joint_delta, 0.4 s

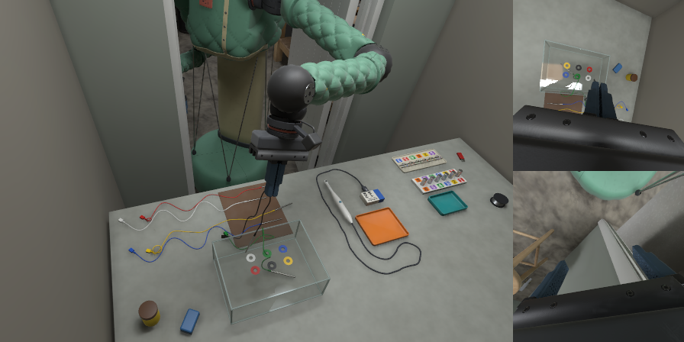R joints -34 3 -11 143 1 -100 1, 307 -158 674, 13 10 -99, -18 98 8, 110. L joints 84 55 -66 76 69 -84 -122, 970 568 1151, 44 8 -90, 60 -76 23, 2. Torso joints 672. Camera 1409 685 1678, -65 -23 -72, -39 92 6

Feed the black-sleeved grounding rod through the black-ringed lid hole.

R500500500500500500500500 L501491507445505518444503
